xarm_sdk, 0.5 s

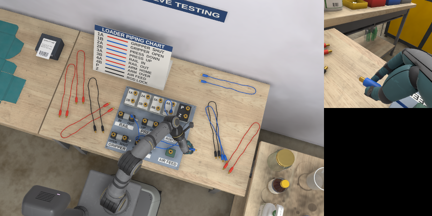R 416 -297 72, 16 -52 -84, -96 -28 -1, 4, tips 13 27 105, 13 50 106, 6 38 53. Base. Camera 31 -221 1957, 28 7 -96, 29 -96 2
arm.set_servo_cartesian([416.5, -296.9, 72.3, -179.5, -32.6, -73.9])
arm.set_gripper_position(44)
arm.move_thumb(12.7, 27.1, 104.5)
arm.move_index(13.1, 49.7, 105.8)
arm.move_middle(5.6, 38.1, 53.3)
base.move(0.0, 0.0, 0.0)

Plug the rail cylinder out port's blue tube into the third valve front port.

arm.set_servo_cartesian([462.7, -364.7, 56.2, -180.2, -44.0, -38.6])
arm.set_gripper_position(0)
arm.move_thumb(13.7, 34.9, 102.6)
arm.move_index(14.3, 41.8, 103.4)
arm.move_middle(5.6, 38.1, 53.2)
base.move(-0.1, 0.0, 0.0)
